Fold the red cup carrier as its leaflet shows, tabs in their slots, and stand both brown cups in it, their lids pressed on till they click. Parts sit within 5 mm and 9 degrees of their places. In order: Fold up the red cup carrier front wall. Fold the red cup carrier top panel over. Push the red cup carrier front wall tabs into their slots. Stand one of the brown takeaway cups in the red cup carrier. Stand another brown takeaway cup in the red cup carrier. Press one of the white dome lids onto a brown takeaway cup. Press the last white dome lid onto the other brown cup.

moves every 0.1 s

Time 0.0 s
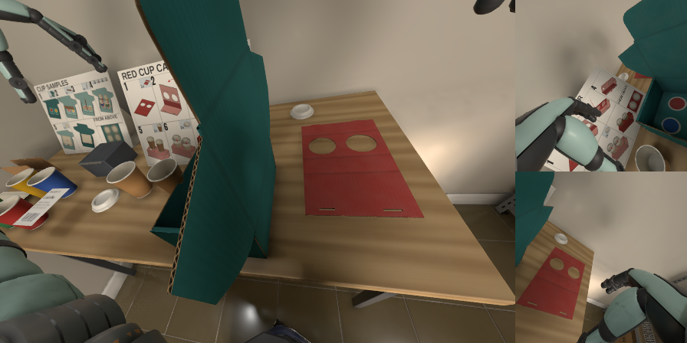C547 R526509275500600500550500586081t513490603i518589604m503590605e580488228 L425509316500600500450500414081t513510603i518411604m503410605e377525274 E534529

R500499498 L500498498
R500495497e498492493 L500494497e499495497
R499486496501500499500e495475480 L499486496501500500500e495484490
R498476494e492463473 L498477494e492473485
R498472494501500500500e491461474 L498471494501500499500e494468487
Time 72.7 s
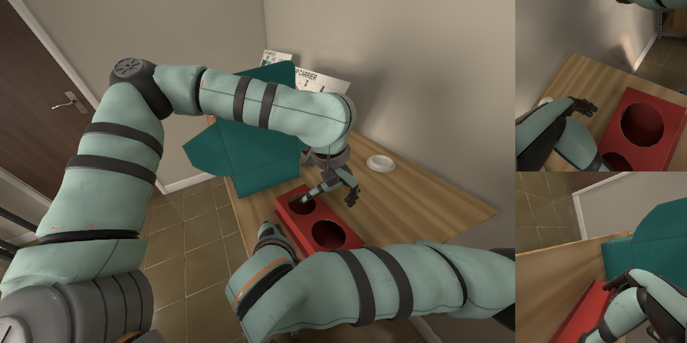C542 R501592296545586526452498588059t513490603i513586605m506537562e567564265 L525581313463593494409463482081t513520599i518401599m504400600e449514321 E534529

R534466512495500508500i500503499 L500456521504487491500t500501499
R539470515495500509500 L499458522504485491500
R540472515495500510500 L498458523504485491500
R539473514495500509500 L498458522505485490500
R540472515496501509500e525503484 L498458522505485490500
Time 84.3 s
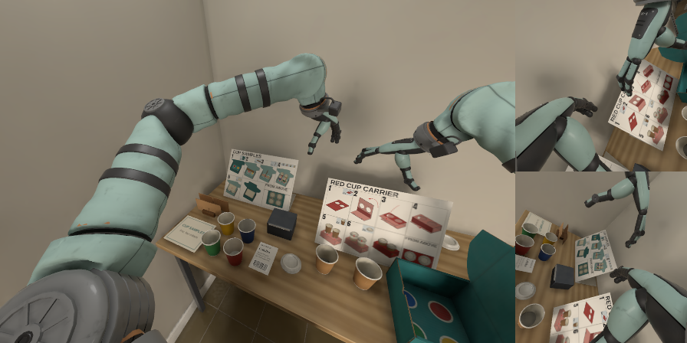C531 R574561345500600500453500589081t513469589i518610590m503611591e602549261 L541548364500600500424500435081t513520598i518401598m504400600e453522333 E534529

hold
R504516496500505500500t500505505i500494505m500494505 L504519495t500498501m500502500
R508534495500509500500t500510508i500488509m500488509 L508540492t500494503i499503502m500503501
R510541495500510500500t500509508i500498502m500498501 L510546491t500498501i499500500m500501500
R510541494500510500500t500514507i500491504m500495501 L510546492t500495502i500503501m500502501
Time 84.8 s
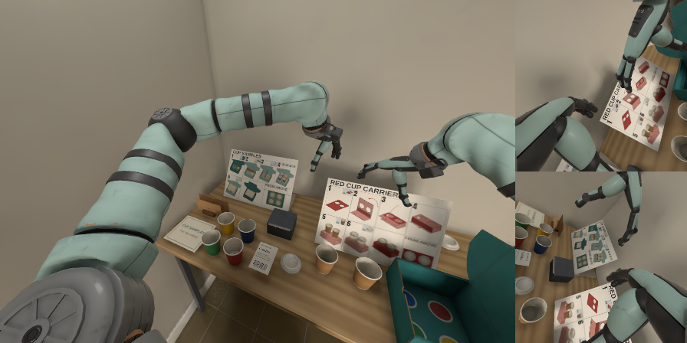C531 R577573344500600500463500593081t513477596i518603596m503603597e606557258 L544563362500600500424500435081t513517600i518403599m504402600e453528336 E534529

R510540494500511500500t500498498i500496503m500496503 L510546492t500503499i500499500m500499500
R508540494500510500500t500497497i500496503m500496503 L510546491
R508540494500510500500t500496498m500497503 L509546490
R509540495500511500500 L508546491
R509539495500511500500i500499501 L509546492
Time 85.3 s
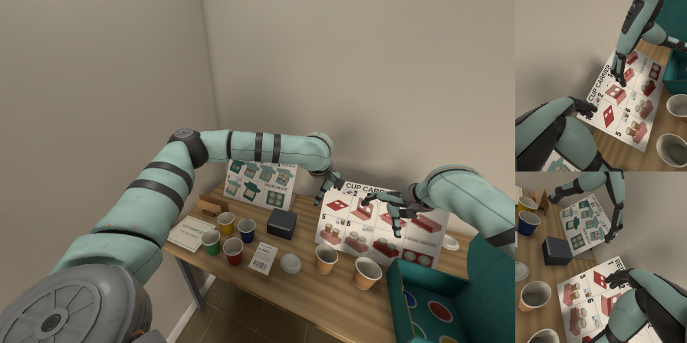C531 R582597342500600500483500599081t513478597i518599598m503599600e610570251 L550589358500600500424500435081t513519599i518402599m504401600e457540339 E534529

R508540495500510500500t500502501 L509546492
R508540495500510500500t500508504i500493503m500496501 L509546492
R508540495500509500500t501522507i500484505m500491502 L509546492e516524500
R508538495500508500500t501500500i500501499m500501500 L508546492e515526499
R507538495500508500500t500494497i500507497 L507545492
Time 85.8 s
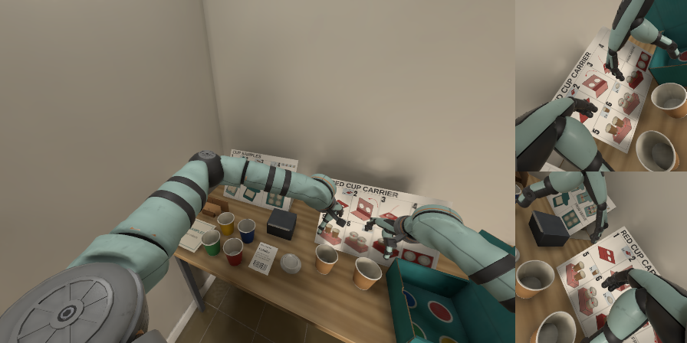C531 R587620340500600500501500600081t513491602i518589602m503594601e610582247 L555616354500600500424500435081t513520599i518402599m504401600e465554340 E534529

R504538496501506500500m500505499 L506543494
R502535497501504500500t499495498 L504541496
R501534498 L501541497
R500531499500501499500t500499500 L500537498
R500518499 L499521499
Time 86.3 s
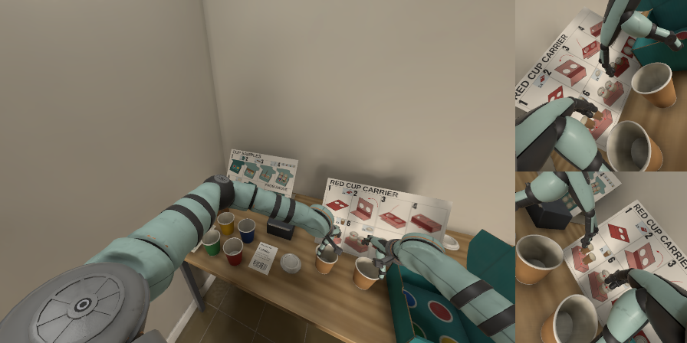C531 R589640339500600500509500600081t513481598i518598599m503598600e606592244 L558640352500600500424500435081t513520599i518402599m504401600e470570338 E534529

R500505498 L499506499
hold
hold
hold
hold
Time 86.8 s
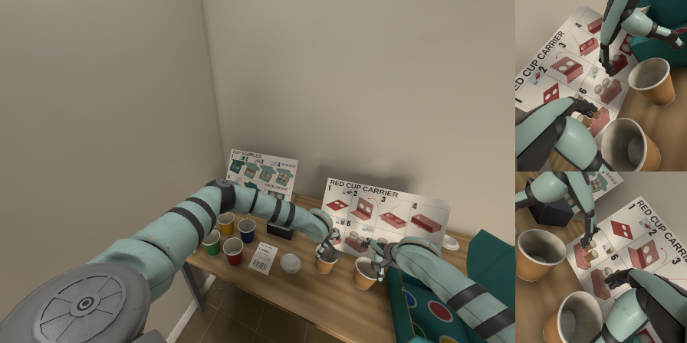C531 R589642339500600500509500600081t513481598i518598599m503598600e606593244 L558642352500600500424500435081t513520599i518402599m504401600e470571338 E534529

R499497500 L499498499
L498497499
R499498500
hold
R499498499
hold
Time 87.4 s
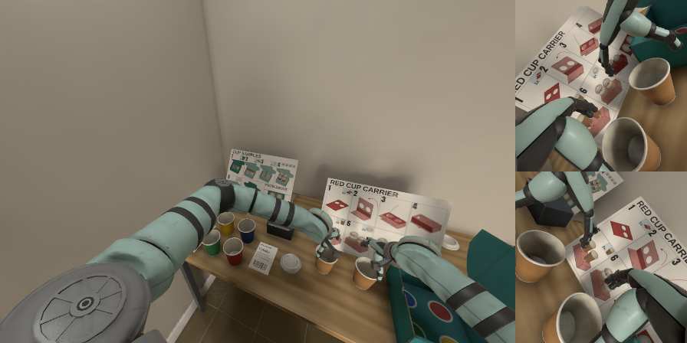C531 R589641340500600500509500600081t513481598i518598599m503598600e605593245 L557641352500600500424500435081t513520599i518402599m504401600e469571338 E534529

R500505499t500505503i500496503m500495503 L500505499t500494503i500508504m500505503
R500517499 L501517499
R500523499t500504502i500494503m500495503 L501524499i500507504m500505503e508513495
R501523499t500503502i500493504m500495503 L500523499t500497502i500505503m500505503e507513495
R500517499t500502501i500494503m500495502 L499516500t500495502i500505502m500505502
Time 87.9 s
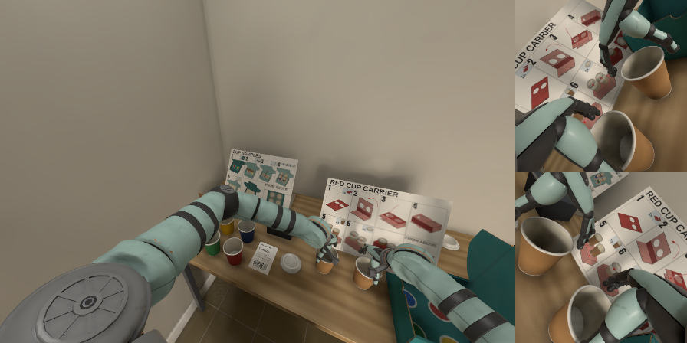C531 R589651340500600500509500600081t513485601i518592603m503593604e603596245 L558651352500600500424500435081t513514602i518410604m504407604e472576336 E534529

Rt500504502i500495502m500494501 L499506499t500494502i500505501m500505501
Rt500506502i500496501m500494500 Lt500494502i500503501m500505501
Ri500497501m500495500 Lt500501499i500497499m500505500
Rt500505501i500494500m500494500 Lt500502499m500505500
Rt500498499i500498500m500494500 L500499499m500505500
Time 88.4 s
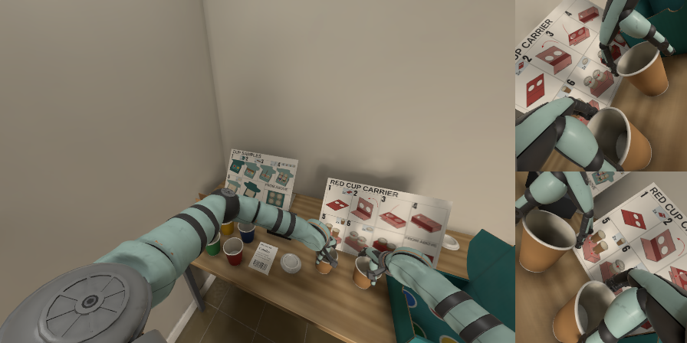C531 R589652340500600500509500600081t513491604i518586605m504584605e602597245 L558653353500600500424500435081t513511603i518411604m504415605e472577336 E534529

Ri500499500m500495500 Lt500502499m500505500
Rm500495500 Lm500505500
Rt500499500m500495500 Lm500505500
Rt500499499m500495500 Lt500501500m500505500
Rt500499500m500495500 Lt500502500m500505500
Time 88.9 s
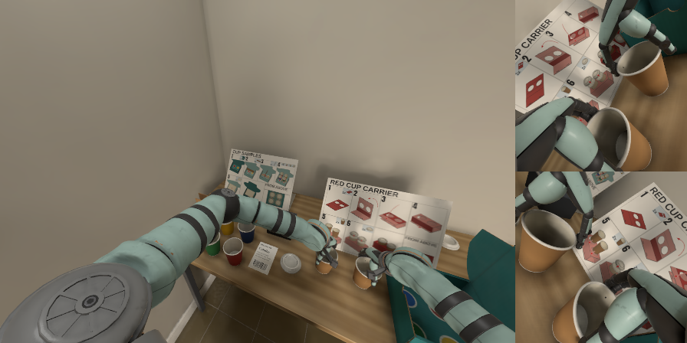C531 R589652340500600500509500600080t513488602i518585605m504576605e602597245 L558653352500600500424500435081t513513602i518410604m504423605e472577335 E534529

Rt500504501i500496501m500499500 Lm500505500
Rt500510503i500493501m500499500 Lm500505500
Rt500516504i500490502m500498500 Lt500494502i500501500m500501500
Rm500495500 Lt500487504i500505502m500501500
Rt500515503i500489500m500490499 Lt500483504i500508502m500503499
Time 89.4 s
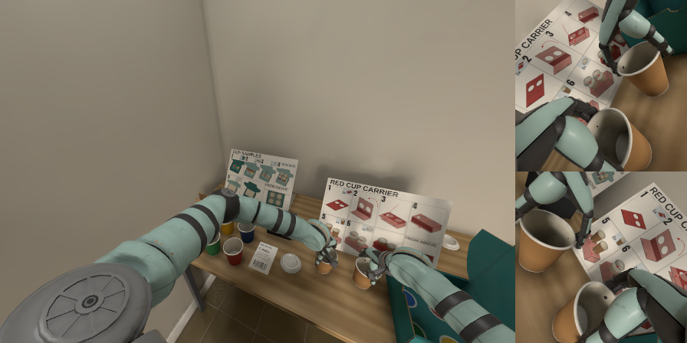C531 R589652340500600500509500600073t513492604i518580606m504576605e602597245 L558653352500600500424500435081t513512603i518412604m504425605e472577336 E534529

Lm500506499
Lt500485503i500510502m500513498
Rt500514503i500495500 Lm500513499
R499500499
L500500499i500505501
R500500499
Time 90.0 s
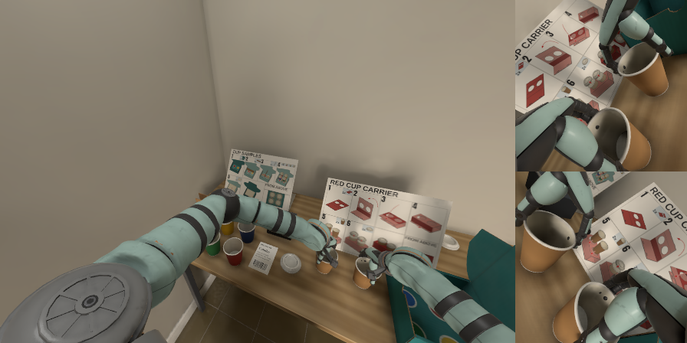C531 R589652340500600500509500600069t513493604i518575606m503574605e602597245 L558653353500600500424500435071t513507604i518419606m503427605e472577336 E534529

hold
hold
R499484500 L499483500
R499467500 L499466499
R500456499 L500456499
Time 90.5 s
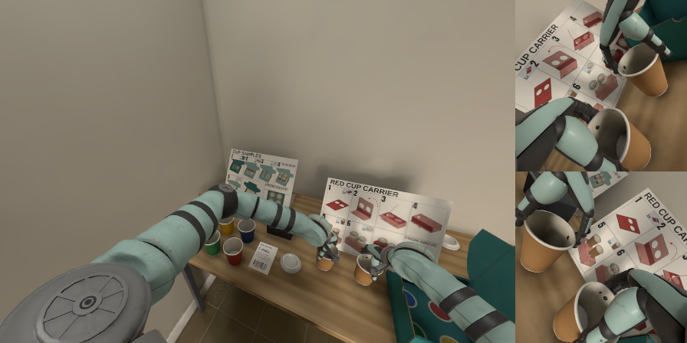C531 R589646340500600500509500600067t513495605i518575606m503574605e604594244 L558646352500600500424500435069t513506604i518420606m503428605e470573337 E534529

R499451498500500501500 L500451498
R499447497t500511502i499495501 L499448498e496466505
R500447496 L499448500499501501500
R501448496500499500500 L500448500499502501500
R501449495500498500500 L500449500500503500500
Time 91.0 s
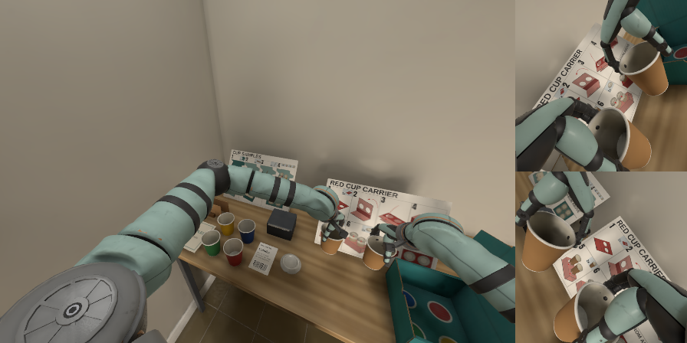C531 R590619339500600501508500600067t513495605i517576606m503574605e611583245 L558619353500600500423500436069t513505605i518420606m503428605e467556340 E534529

R501448494500498500500 L500448501500503500500
R500447494499498500500 L500448501500503500500t498490502
R500447494499497500500t499510502i500494500 L500448500500503500500
R501448494 L499448501500503500500
R501448493500498500500 L499448501500503500500
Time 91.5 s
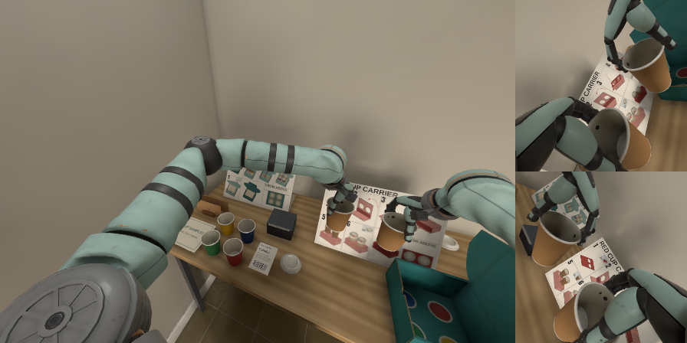C531 R590590336500600500504500600068t513494605i517575606m503573605e615567246 L558591354500600500420500440070t512506604i518420606m503428605e464541339 E534529

R500448493500498500500 L500448500500503500500
R501448494500498500500 L500448500500503500500
R501449494500497500500 L499448501500503500500
R501449493 L499448501500503501500t501489502i499502501m501508499
R500448493500498500500 L500448500500503500500
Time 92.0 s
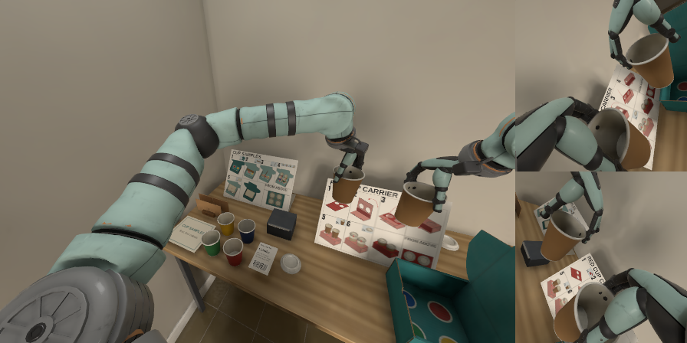C531 R591562333500600500500500600068t512494605i517575606m503574605e615550247 L558562355500600500416500445070t512506604i518419606m503428605e465529336 E534529

R500448494500498500500 L500449500500503500500
R500452494500498500500 L499452500500503500500t500490502i499506501
R500470496 L499470500
hold
hold
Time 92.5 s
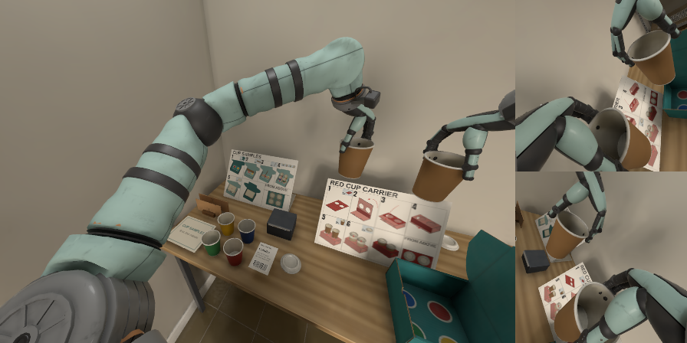C531 R592543331500600500497500600068t512494605i517575606m503574605e612538249 L558544355500600500414500449070t512506604i517420607m504428606e468522333 E534529

hold
hold
L499498498 B500497501
B499493503
B498488506
